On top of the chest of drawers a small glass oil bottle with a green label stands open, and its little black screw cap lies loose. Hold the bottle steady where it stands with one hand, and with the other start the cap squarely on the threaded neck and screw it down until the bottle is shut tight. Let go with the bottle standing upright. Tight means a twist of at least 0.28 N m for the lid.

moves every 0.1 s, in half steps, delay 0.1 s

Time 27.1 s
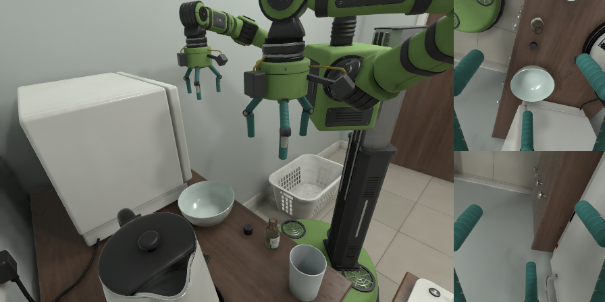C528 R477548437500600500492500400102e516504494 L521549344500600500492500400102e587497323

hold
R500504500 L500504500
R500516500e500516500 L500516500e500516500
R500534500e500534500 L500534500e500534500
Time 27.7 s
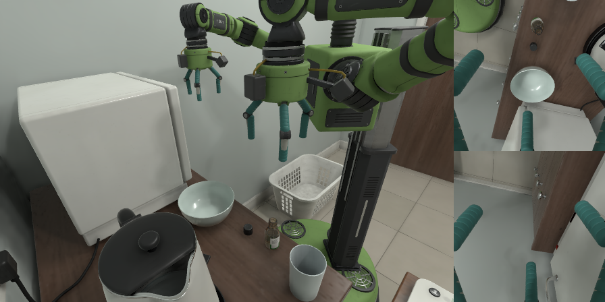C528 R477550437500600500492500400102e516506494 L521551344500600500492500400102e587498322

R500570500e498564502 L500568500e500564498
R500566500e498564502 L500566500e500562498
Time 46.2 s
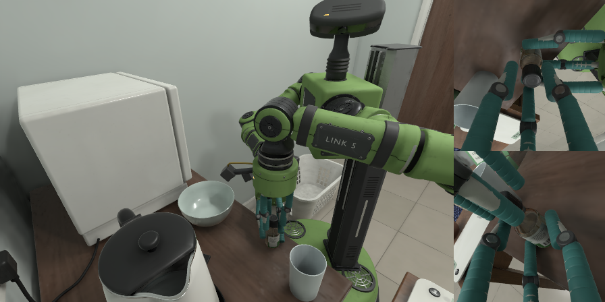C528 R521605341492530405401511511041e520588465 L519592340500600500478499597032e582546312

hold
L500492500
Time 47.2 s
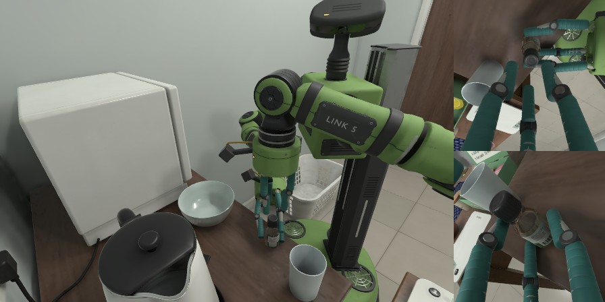C528 R520605342492531405401510512046e520588465 L519580340499600500478499598032e579547312

R504478552 L500440500e476486503
R506472564 L500464500500500498500
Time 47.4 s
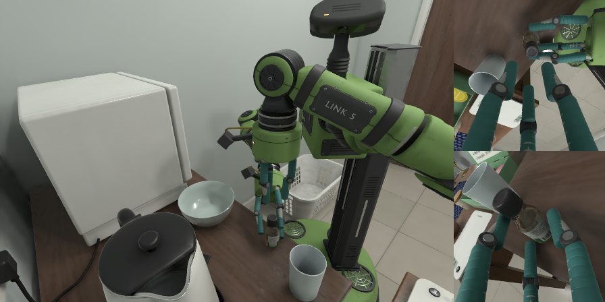C528 R521604344492531405401510512047e519587467 L519573340499600500478499598032e576546312

R508466570
R508464570
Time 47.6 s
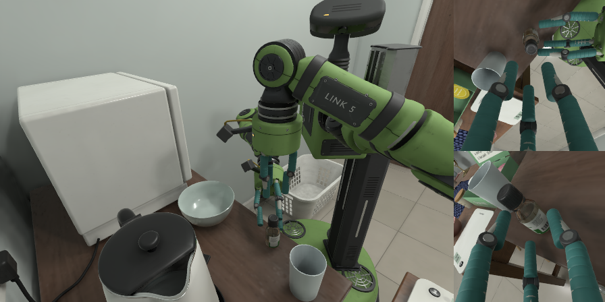C528 R521602349492531405401510512046e517587472 L519570340500600500478500598032e575545312

R507464566
R506466554
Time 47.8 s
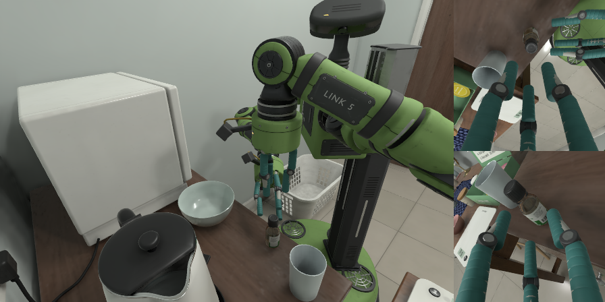C528 R521599355492531405401510512046e516587477 L519570340500600500478500597032e574545313

R505472540
R501482524
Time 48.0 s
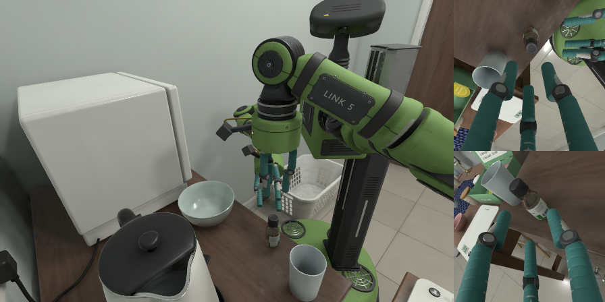C528 R522597358492531405401510512046e515587481 L519570340500600500478500597032e574545313

hold
hold
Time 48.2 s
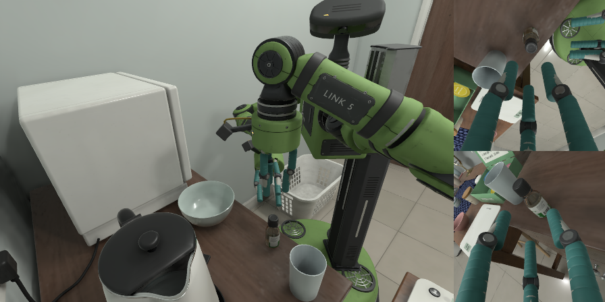C528 R522595361492531405401510512046e514586483 L519570340500600500478500597032e574545313

hold
hold
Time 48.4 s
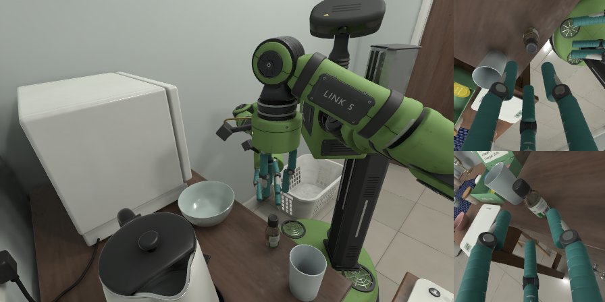C528 R522595361492531405401510512046e514585484 L519570340500600500478500597032e574545313

hold
hold
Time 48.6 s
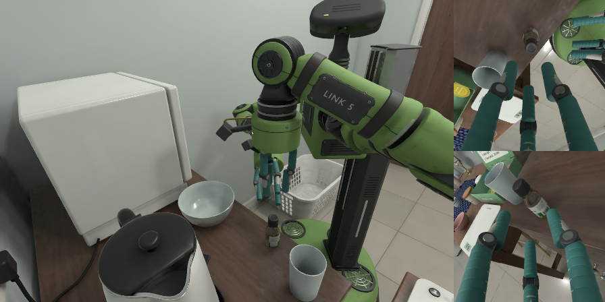C528 R522595361492531405401510511046e514585484 L519570340500600500478500597032e574545313

hold
hold
